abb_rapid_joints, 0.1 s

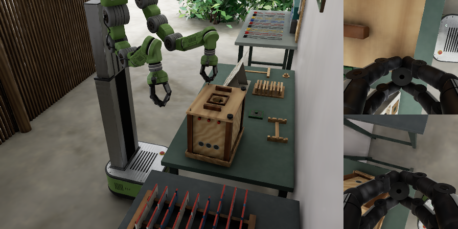R joints 41 -16 84 55 128 136 -107, 436 -507 404, 20 -19 -96, -95 -27 -15, 0, tips 19 -9 147, 18 5 147, -18 5 147, -18 -10 147. L joints -29 34 16 66 112 157 145, 550 -66 331, 0 0 -100, -100 -5 0, 0, tips 19 9 147, 18 -6 147, -18 -6 147, -18 9 147. Torso joints 836. Base. Camera 890 -1596 1085, -30 79 -54, 94 33 -4
T_ROB_R: MoveAbsJ [40.8,-16.0,84.1,55.0,128.4,136.1,-106.7], vmax, fine, tool0;
T_ROB_R: g_MoveTo 0.0;
T_ROB_R: Set_thumb [19.0,-8.7,146.7];
T_ROB_R: Set_index [18.4,5.5,146.7];
T_ROB_R: Set_middle [-18.4,4.8,146.9];
T_ROB_R: Set_ring [-18.4,-9.8,146.6];
T_ROB_L: MoveAbsJ [-29.3,34.1,15.7,66.4,112.2,156.7,144.7], vmax, fine, tool0;
T_ROB_L: g_MoveTo 0.0;
T_ROB_L: Set_thumb [18.9,8.6,146.7];
T_ROB_L: Set_index [18.4,-5.7,146.8];
T_ROB_L: Set_middle [-18.4,-6.4,146.7];
T_ROB_L: Set_ring [-18.4,8.9,146.6];
Set_torso [835.6];
Set_base [0.0,0.0,0.0];

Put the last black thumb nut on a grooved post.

T_ROB_R: MoveAbsJ [34.4,-13.2,86.6,45.2,127.5,138.2,-123.4], vmax, fine, tool0;
T_ROB_R: Set_thumb [18.8,-5.3,145.2];
T_ROB_R: Set_index [18.4,-0.8,144.2];
T_ROB_R: Set_middle [-18.4,-0.7,143.7];
T_ROB_R: Set_ring [-18.4,-3.4,144.1];
T_ROB_L: MoveAbsJ [-29.3,34.3,15.2,66.7,111.9,157.0,144.5], vmax, fine, tool0;
T_ROB_L: Set_thumb [18.6,4.4,144.8];
T_ROB_L: Set_index [18.4,0.5,144.3];
T_ROB_L: Set_middle [-18.4,-1.8,144.9];
T_ROB_L: Set_ring [-18.4,3.6,144.4];
Set_base [0.1,0.0,0.0];
